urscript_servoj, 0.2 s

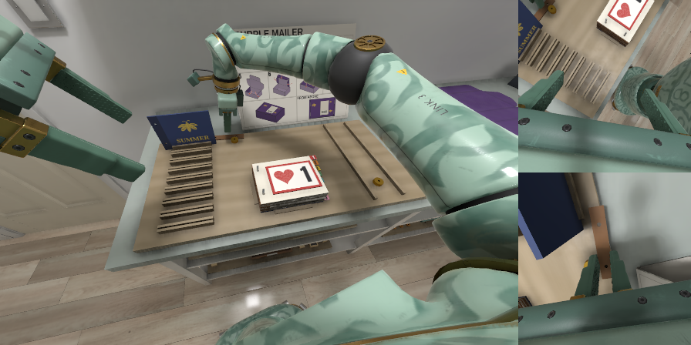R joints 112 13 -102 54 -103 95 -68, 672 -98 63, 4 12 -99, 98 -20 2, 16. L joints 139 43 -89 119 149 -84 23, 415 68 266, 8 -46 -88, -99 -17 0, 110. Torso joints 196. Base. Head -21 51. Camera 203 -27 402, 58 -22 -78, -36 -93 0
servoj([1.9605, 0.2242, -1.7835, 0.9349, -1.8007, 1.6630, -1.1947]) # right
rq_move(217) # right
servoj([2.4258, 0.7588, -1.5497, 2.0786, 2.5952, -1.4713, 0.3955]) # left
rq_move(0) # left
set_torso([0.196])
set_base([0.000, 0.000, 0.0000])
set_head([-0.3662, 0.8941])

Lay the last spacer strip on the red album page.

servoj([1.9745, 0.1246, -1.8444, 0.8155, -1.8194, 1.7564, -1.1848]) # right
servoj([2.4258, 0.7586, -1.5493, 2.0791, 2.5945, -1.4701, 0.3958]) # left
set_base([0.000, 0.000, -0.0002])
